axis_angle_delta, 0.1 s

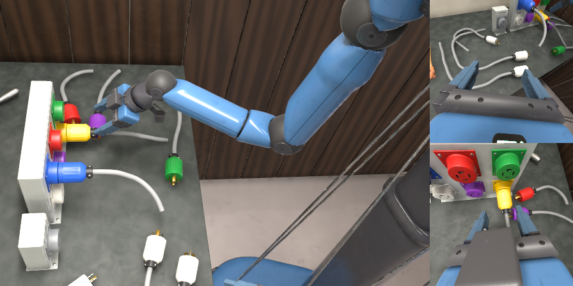R 510 -506 959, 61 -29 -74, -20 -96 21, 62. L 386 55 990, 61 -62 -50, -74 -67 -7, 94. Base. Camera 635 278 1909, -33 -53 -78, -93 34 16

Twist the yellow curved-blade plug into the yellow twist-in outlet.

right position: -0.2 0.6 1.4; rotation: 0.70 0.69 -0.20 1.5
left position: 0.0 0.0 0.0
base: 0.0 0.0 0.0
